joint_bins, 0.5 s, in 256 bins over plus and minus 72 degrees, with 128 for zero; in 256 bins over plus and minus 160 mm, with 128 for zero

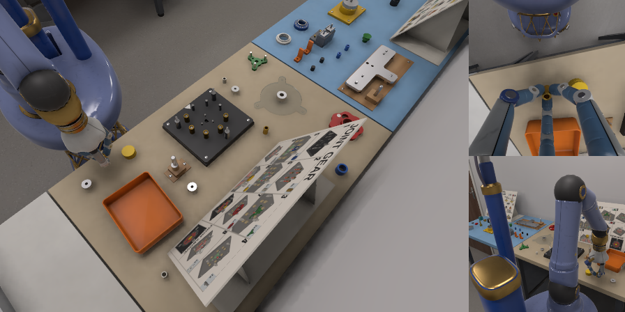R joints -22 6 -10 135 2 39 -51, 354 63 891, -1 0 -100, 48 88 0, 10, tips 0 -13 146, 11 6 146, -11 7 146. Torso joints 480. Base. Camera 810 146 1517, -38 29 -88, 56 83 3

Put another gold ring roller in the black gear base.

109 130 143 111 124 143 165 0 128 128 128 128 128 128 128 128 128 128 128 128 128
